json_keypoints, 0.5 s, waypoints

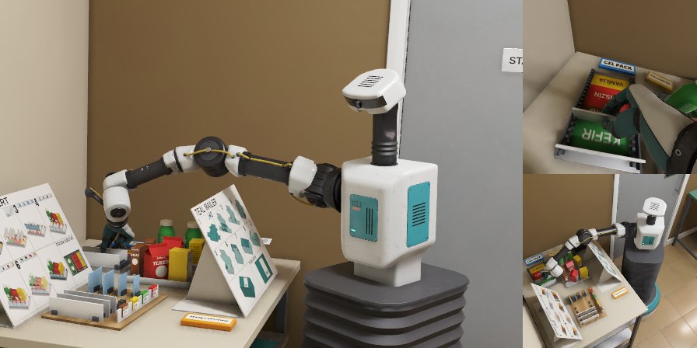R 335 -786 904, 21 -37 -91, -90 -44 -3, 8, tips 15 35 124, 24 58 127, 5 59 125, -11 43 56, -22 42 51. Base. Camera 1471 1064 1470, -69 -71 -14, -73 69 5
{"arm": {"points": [310.0, -742.1, 1012.9, 348.0, -779.9, 904.6, 322.6, -792.5, 903.7], "thumb": [15.2, 35.2, 124.0], "index": [24.5, 58.0, 126.8], "middle": [5.2, 59.3, 125.3], "ring": [-10.5, 42.5, 56.1], "little": [-22.0, 41.8, 51.0]}, "base": [0.0, 0.0, 0.000]}

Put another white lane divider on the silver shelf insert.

{"arm": {"points": [311.1, -741.1, 1030.5, 351.7, -777.8, 922.3, 321.1, -792.8, 921.3], "thumb": [15.2, 32.0, 124.0], "index": [23.6, 60.9, 125.5], "middle": [5.4, 61.7, 125.4], "ring": [-10.4, 40.7, 63.1], "little": [-21.3, 39.4, 57.1]}}
